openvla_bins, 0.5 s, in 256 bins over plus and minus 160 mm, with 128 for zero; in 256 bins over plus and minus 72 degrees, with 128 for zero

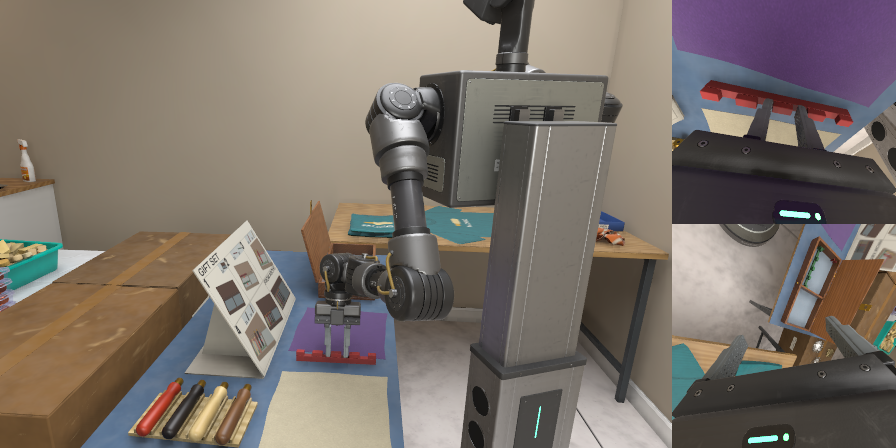R 393 -267 1640, -39 92 0, -73 -31 -60, 110. L 3 316 1070, -2 100 3, 100 3 -6, 33. Base. Camera 622, 1 -96 -27

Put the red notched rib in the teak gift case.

128 128 128 128 128 128 255 128 118 126 128 128 128 0 128 128 128
